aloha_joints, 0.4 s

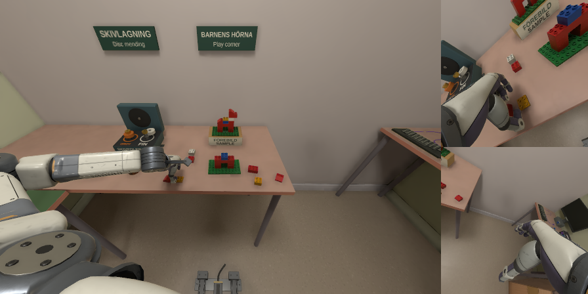R joints 86 90 -46 125 -89 92 -144, 400 -380 324, 0 0 -100, 100 0 0, 96, tips 15 -12 123, 21 106 124, 4 106 125, -13 107 122, -28 104 102. L joints 51 85 -70 128 39 -66 78, 452 385 38, 0 0 -100, -93 -38 0, 27, tips 16 -18 106, 16 -77 108, 6 -43 74, -10 -40 66, -21 -39 60. Torso joints 612. Base. Head 23 39. Camera 128 34 554, 71 31 -63, 40 -92 0
[0.891, 1.481, -1.215, 2.233, 0.678, -1.151, 1.367, 0.29, 0.016, -0.018, 0.106, 0.016, -0.077, 0.108, 0.006, -0.043, 0.074, -0.010, -0.040, 0.066, -0.021, -0.039, 0.060, 1.499, 1.567, -0.807, 2.188, -1.546, 1.610, -2.521, 1.00, 0.015, -0.012, 0.123, 0.021, 0.106, 0.124, 0.004, 0.106, 0.125, -0.013, 0.107, 0.122, -0.028, 0.104, 0.102, 0.612, 0.000, 0.000, 0.000, 0.407, 0.682]

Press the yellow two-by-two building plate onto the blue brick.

[0.831, 1.442, -1.250, 2.188, 0.584, -1.105, 1.418, 0.29, 0.016, -0.018, 0.106, 0.016, -0.077, 0.108, 0.006, -0.043, 0.074, -0.009, -0.041, 0.066, -0.021, -0.039, 0.060, 1.499, 1.567, -0.807, 2.188, -1.546, 1.609, -2.521, 1.00, 0.015, -0.012, 0.123, 0.021, 0.106, 0.124, 0.004, 0.106, 0.125, -0.013, 0.107, 0.122, -0.028, 0.104, 0.102, 0.612, 0.000, 0.000, 0.000, 0.407, 0.682]
